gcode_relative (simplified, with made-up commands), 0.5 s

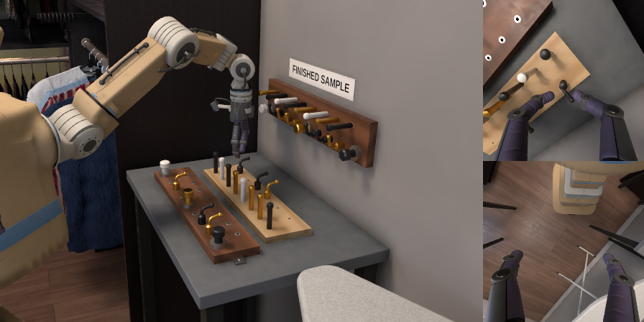R 324 -123 1105, 0 0 -100, 0 100 0, 126, tips 0 -74 146, 0 74 147. L 144 735 943, 0 -1 -100, -33 94 0, 28, tips 0 23 146, 0 -22 146. Base. Camera 919 -323 1423, -55 75 -36, 81 59 1

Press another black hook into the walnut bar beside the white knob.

T2 G91 G1 X0.5 Y1.2 Z-16.5 A0.0 B0.0 C0.0 S29.0
